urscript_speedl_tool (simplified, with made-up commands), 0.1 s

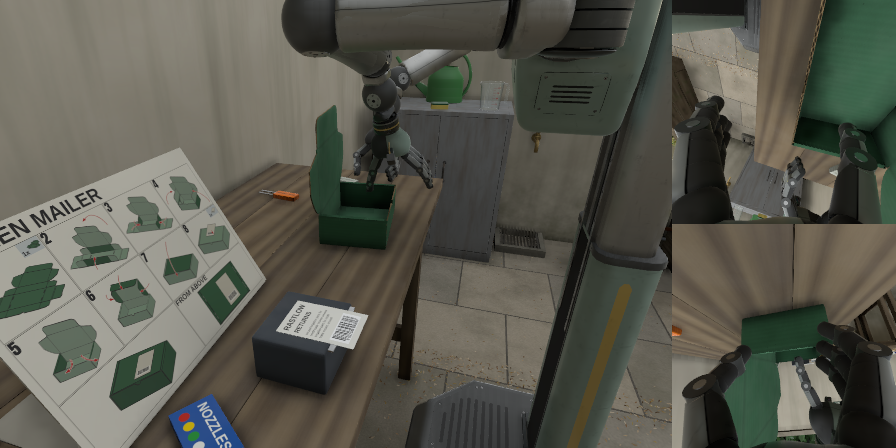R 104 372 1135, -22 69 -69, 94 -4 -34, 76, tips 0 -48 145, 23 46 147, 0 45 146, -23 46 146. L 153 351 984, 26 95 20, -96 22 20, 126, tips 0 76 145, 23 -74 147, 0 -74 147, -23 -74 147. Base. Camera 460, -1 43 90, 100 1 0

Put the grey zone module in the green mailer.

right: speedl(in_tool([0.025, -0.036, -0.020, 0.22, 0.22, 0.52]), a=5)
right: rq_move(113)
right: set_thumb([0.000, 0.010, 0.000])
right: set_index([0.000, -0.011, 0.000])
right: set_middle([0.000, 0.000, 0.000])
right: set_ring([0.000, -0.012, 0.000])
left: speedl(in_tool([0.183, 0.038, -0.091, -0.06, -0.03, -0.15]), a=5)
left: rq_move(5)
left: set_thumb([0.000, -0.030, 0.000])
left: set_index([0.000, 0.040, 0.000])
left: set_middle([0.000, 0.030, 0.000])
left: set_ring([0.000, 0.030, 0.000])
set_base([0.000, 0.000, 0.00])
